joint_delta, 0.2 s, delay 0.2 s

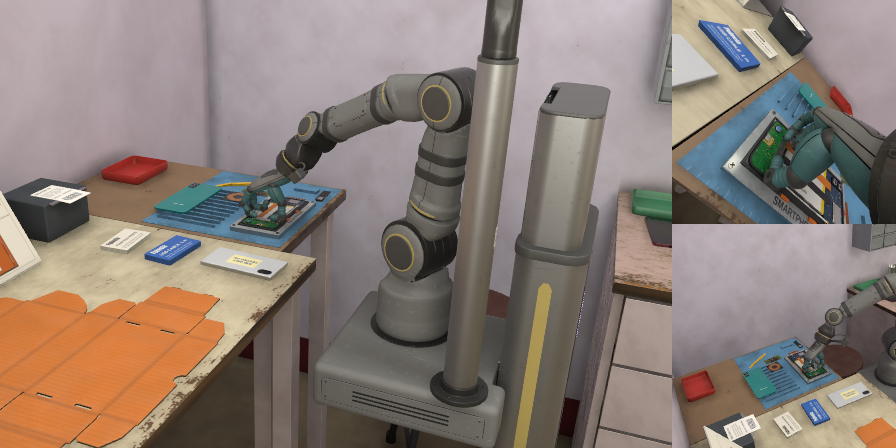R joints 25 -17 2 135 31 32 -46, 391 -73 14, -1 3 -100, 100 2 -1, 16, tips 14 19 90, 14 58 90, 6 37 63. Torso joints 340. Base. Camera -214 1134 581, 32 -86 -39, -93 -36 3

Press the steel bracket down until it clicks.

R506492505488485520518502t500500502i499505503m500500500 B500500500
